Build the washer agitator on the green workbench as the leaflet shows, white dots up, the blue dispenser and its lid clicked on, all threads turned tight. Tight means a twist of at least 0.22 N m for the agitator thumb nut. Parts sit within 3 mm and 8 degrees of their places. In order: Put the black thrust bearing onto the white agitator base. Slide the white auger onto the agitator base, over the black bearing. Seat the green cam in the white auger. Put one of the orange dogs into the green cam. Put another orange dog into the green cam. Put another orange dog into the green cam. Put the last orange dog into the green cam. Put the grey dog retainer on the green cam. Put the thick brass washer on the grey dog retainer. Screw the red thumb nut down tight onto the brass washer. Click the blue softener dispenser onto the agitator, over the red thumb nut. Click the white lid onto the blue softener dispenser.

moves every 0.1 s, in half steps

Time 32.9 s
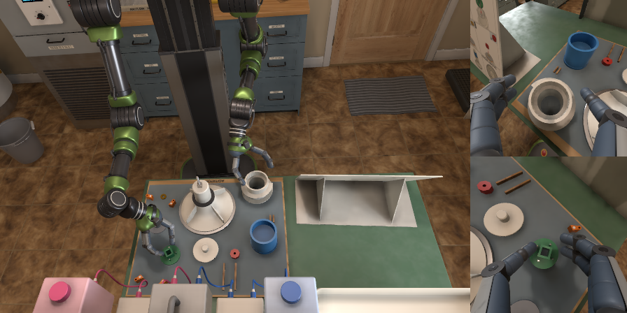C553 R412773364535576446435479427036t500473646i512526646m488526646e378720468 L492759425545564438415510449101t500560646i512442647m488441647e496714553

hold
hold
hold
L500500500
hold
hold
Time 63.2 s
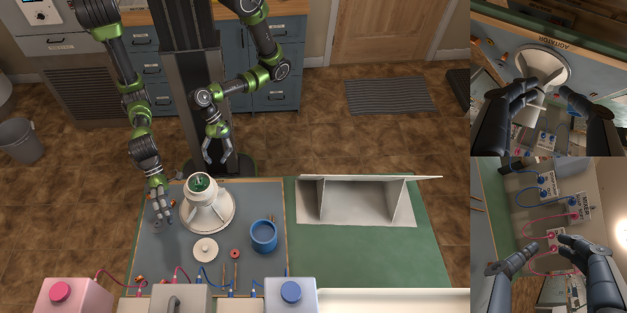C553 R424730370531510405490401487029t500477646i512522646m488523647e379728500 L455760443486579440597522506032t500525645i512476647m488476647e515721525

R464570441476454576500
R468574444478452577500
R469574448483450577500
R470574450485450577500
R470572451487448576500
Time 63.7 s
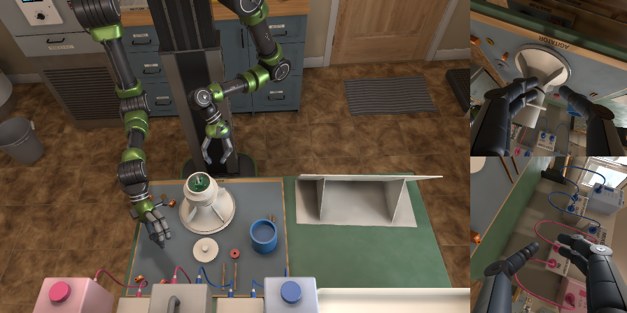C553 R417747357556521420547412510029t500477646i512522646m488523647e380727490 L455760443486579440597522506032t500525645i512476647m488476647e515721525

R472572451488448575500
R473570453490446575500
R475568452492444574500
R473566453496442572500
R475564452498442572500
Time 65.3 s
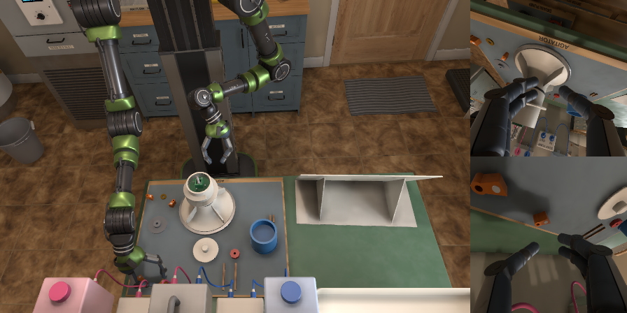C553 R408775338554579471569478569029t500477646i512522646m488523647e382712452 L455760443486579440597522506032t500525645i512476647m488476647e516721525

hold
R501498502
hold
R501498502
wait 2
R501516502t500498500i500502500m500501500
R499532503
R499546503
R499548503m500501500
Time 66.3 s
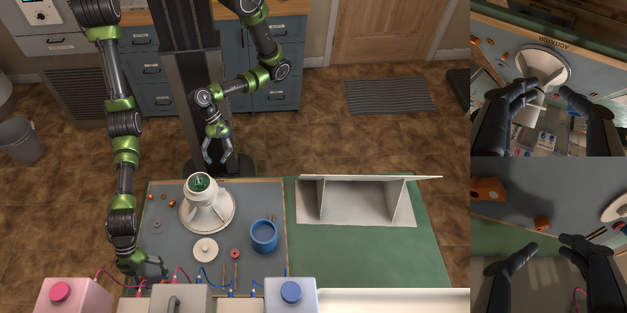C553 R408779338554579471569478569032t500475646i512524646m488523647e382711451 L455760443486579440597522506032t500525645i512476647m488476647e516721525

R499544503
R499536503
R499522503
hold
hold
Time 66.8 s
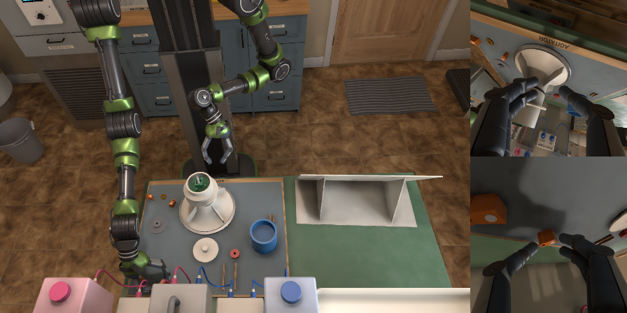C553 R408786338554579471569478569032t500475646i512524646m488524647e382709448 L455760443486579440597522506032t500525645i512476647m488476647e516721525

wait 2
Rt500505500i500495500m500495500
hold
Rt500505500m500495500
Rt500501500i500499500m500499500
Rt500504499i500497499m500497499
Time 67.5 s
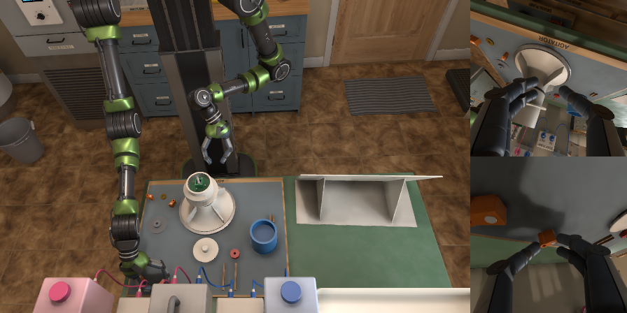C553 R408786338554579471569478569024t500479646i512520647m488519647e382709448 L455760443486579440597522506032t500525645i512476647m488476647e516721525

Rt500507498i500495499m500496499
hold
Ri500494498m500496499
Ri500492498
hold
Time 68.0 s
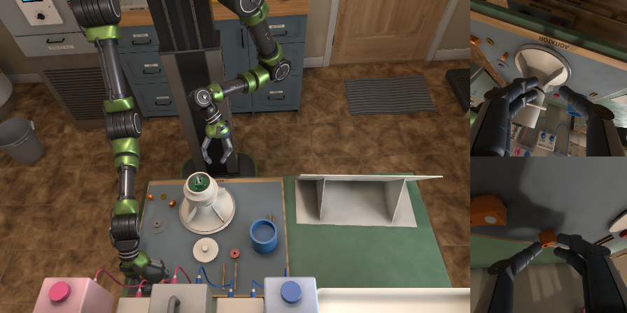C553 R408786338554579471569478569018t500482645i512521647m488514645e382709448 L455760443486579440597522506032t500525645i512476647m488476647e516721525

hold
R502474506m500499500
R505450513497500499500
R517426534493496498500
R532416561489492498500
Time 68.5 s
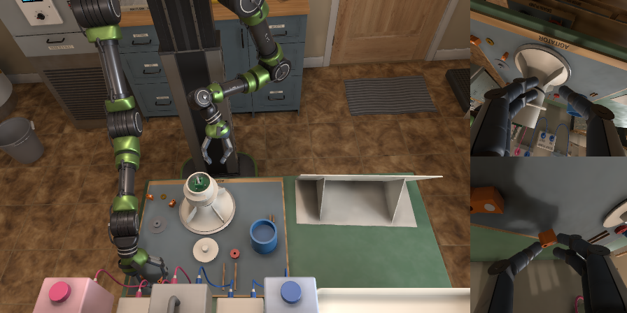C553 R408780340554578470569479569018t500482645i512520647m488513645e382713453 L455760443486579440597522506032t500525645i512476647m488476647e516721525

R548408584489488498500
R556402601489484498500
R560398605492482497500
R561398607495478498500
R563398608497476497500
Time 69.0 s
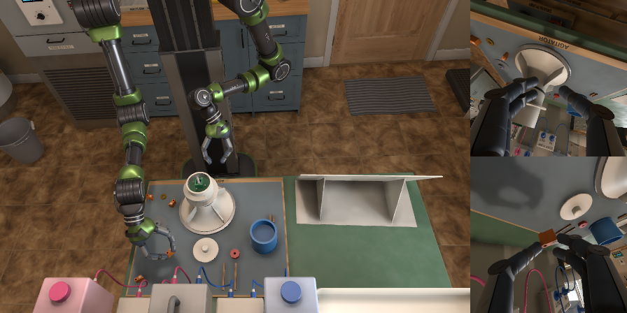C553 R418763356557576470563483576018t500482645i512520647m488513645e383722473 L455760443486579440597522506032t500525645i512476647m488476647e516721525

R563398608497474499500
R562398609499474498500
R563398608500472500500
R564400610500470500500
R564404610500468500500
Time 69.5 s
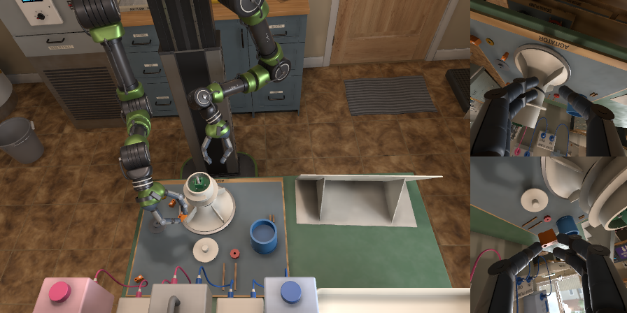C553 R431741380562575480547484587018t500482645i512520647m488513645e383725484 L455760443486579440597522506032t500525645i512476647m488476647e516721525

R566414616503466501500
R569426617505464502500
R568456615511462506500
R562490605516466507500
R545528577513474506500
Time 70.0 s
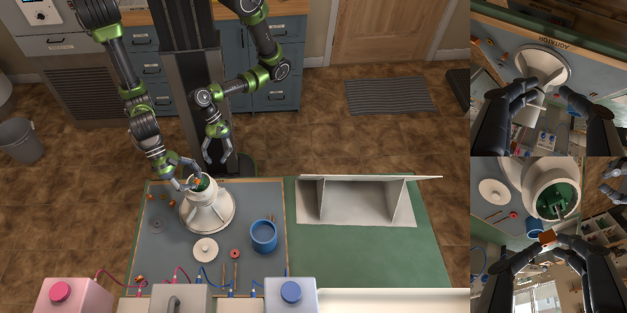C553 R445729402563578498526482595018t500482645i512520647m488513645e384726488 L455760443486579440597522506032t500525645i512476647m488476647e515721525

R527552547510486503500i500491497
R511548522
R504530509
hold
hold
